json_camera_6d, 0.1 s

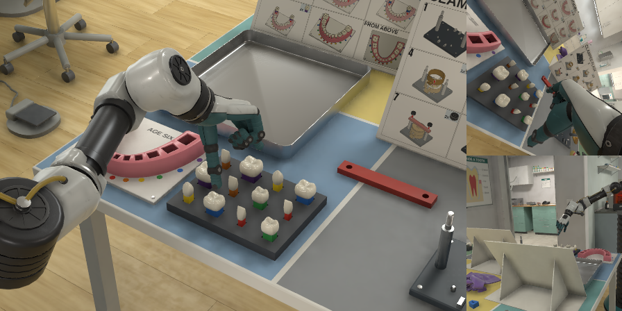R 8 10 1205, 30 86 41, 57 -51 64, 72, tips 15 -12 123, 15 106 124, 6 44 75, -10 40 66, -21 39 60. Base. Camera 884, -2 -80 -60
{"arm": {"position": [0.008, 0.010, 1.205], "rotation": [-0.762, -0.041, 0.646, 0.573, -0.507, 0.644], "gripper": 0.072, "thumb": [0.015, -0.012, 0.123], "index": [0.015, 0.106, 0.124], "middle": [0.006, 0.044, 0.075], "ring": [-0.010, 0.040, 0.066], "little": [-0.021, 0.039, 0.060]}, "base": [0.000, 0.000, 0.000]}

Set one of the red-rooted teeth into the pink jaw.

{"arm": {"position": [0.008, 0.022, 1.214], "rotation": [-0.768, -0.055, 0.638, 0.573, -0.505, 0.646], "gripper": 0.064, "thumb": [0.015, -0.004, 0.124], "index": [0.015, 0.098, 0.125], "middle": [0.006, 0.044, 0.074], "ring": [-0.010, 0.040, 0.066], "little": [-0.021, 0.039, 0.060]}, "base": [0.000, 0.000, 0.000]}
